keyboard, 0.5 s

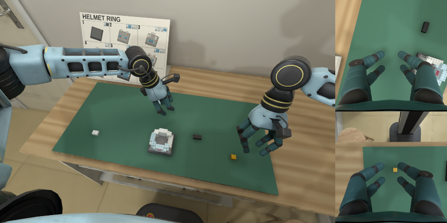R 252 423 187, -7 93 -36, -98 -1 19, 27, tips 19 -22 131, 19 21 131, -19 22 131, -19 -22 131. L -3 466 376, 37 93 3, 11 -1 -99, 27, tips 19 22 131, 19 -21 131, -19 -22 131, -19 29 134. Base. Head 10 53. Camera 1354, 0 80 59, 100 0 0

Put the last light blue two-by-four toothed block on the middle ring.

L> a7 f31 w64 q14 ring 0 -1 0
